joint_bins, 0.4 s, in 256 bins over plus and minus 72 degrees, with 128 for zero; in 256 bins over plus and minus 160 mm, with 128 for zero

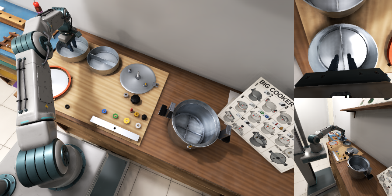R joints -39 73 -19 45 20 65 114, 657 371 823, 0 0 -100, -100 1 0, 27. Torso joints 533. Base. Camera 100 -247 1626, 46 7 -88, 36 -93 11

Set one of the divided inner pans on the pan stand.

128 127 128 128 128 129 128 1 128 128 128 128
